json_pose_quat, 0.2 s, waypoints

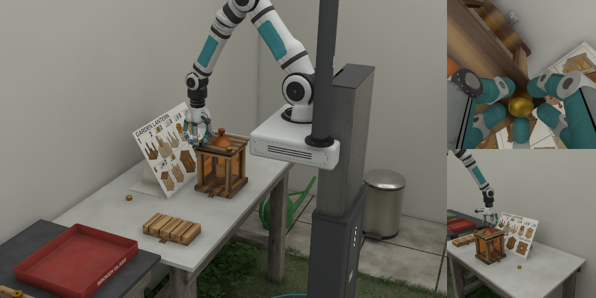R 507 -58 222, 0 0 -100, 100 -4 0, 32, tips 0 -24 146, 22 -8 146, 14 19 146, -14 19 146, -23 -8 146. Base. Camera -486 1676 1073, 41 -81 -41, -89 -45 -1
{"arm": {"position": [0.507, -0.058, 0.222], "rotation": [0.003, -0.722, -0.692, 0.000], "gripper": 0.032, "thumb": [0.000, -0.024, 0.146], "index": [0.022, -0.008, 0.146], "middle": [0.014, 0.019, 0.146], "ring": [-0.014, 0.019, 0.146], "little": [-0.023, -0.008, 0.146]}, "base": [0.000, 0.000, 0.000]}

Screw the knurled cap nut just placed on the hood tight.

{"arm": {"rotation": [0.002, -0.544, -0.839, -0.003], "index": [0.022, -0.007, 0.146], "middle": [0.015, 0.020, 0.146], "ring": [-0.014, 0.018, 0.147]}}
